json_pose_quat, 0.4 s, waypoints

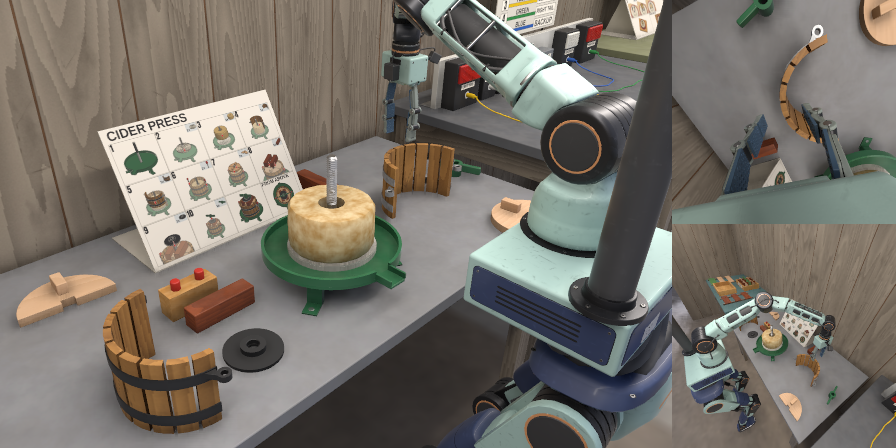R 603 -293 178, 0 0 -100, -100 10 0, 64. Base. Camera -253 772 671, 62 -61 -49, -70 -71 1
{"arm": {"position": [0.603, -0.293, 0.178], "rotation": [0.003, -0.671, 0.741, -0.001], "gripper": 0.064}, "base": [0.000, 0.000, 0.000]}

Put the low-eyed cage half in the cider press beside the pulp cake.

{"arm": {"position": [0.602, -0.293, 0.135], "rotation": [0.000, -0.675, 0.738, 0.002], "gripper": 0.040}}
